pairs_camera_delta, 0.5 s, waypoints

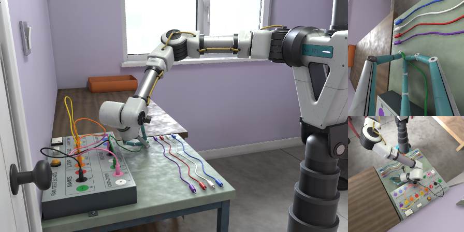R -123 112 1236, 24 41 88, -20 91 -37, 9, tips 0 -20 199, 7 1 196, -6 0 196. Base. Camera 474, -1 -96 -29

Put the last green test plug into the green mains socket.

position x=+9 y=-136 z=-89 rotation rx=-8.2 ry=+9.1 rz=+23.8 grip=+1 thumb thumb_x=+0 thumb_y=+0 thumb_z=+0 index index_x=-14 index_y=-2 index_z=-5 middle middle_x=+12 middle_y=-1 middle_z=-4 | base forward=+0 left=+0 turn_left=+0.0
